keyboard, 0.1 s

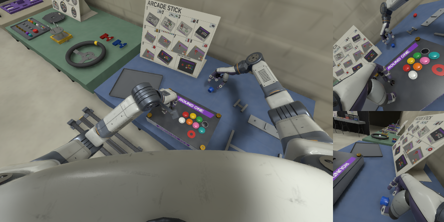R 292 581 496, -32 89 -32, -69 0 72, 30, tips 15 16 124, 15 78 125, 6 44 74, -10 40 66, -22 39 60. L 12 509 289, 0 100 0, -62 0 -78, 38, tips 15 -20 125, 24 -73 126, 6 -73 125, -10 -40 66, -21 -39 60. Base. Head -3 62. Camera 648, 0 88 47, 100 0 0

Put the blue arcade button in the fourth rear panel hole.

R> f7 e1
